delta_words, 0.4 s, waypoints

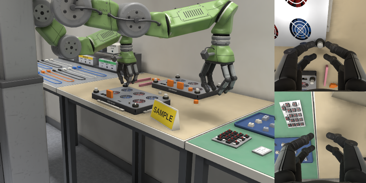R 271 253 982, 0 100 0, -66 0 75, 29, tips 18 -23 146, 18 23 147, -18 23 147, -18 -23 147. L -44 330 1417, 4 100 4, -66 0 75, 23, tips 18 19 146, 18 -20 146, -18 -17 146, -18 17 146. Base. Camera 382, 0 26 97, 100 -1 0

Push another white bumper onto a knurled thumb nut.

R left 1 open 1t500499500i500501500m500500500r500500500 L up 10 close 1t500501500i500500500m500499500r500502501 B500500500
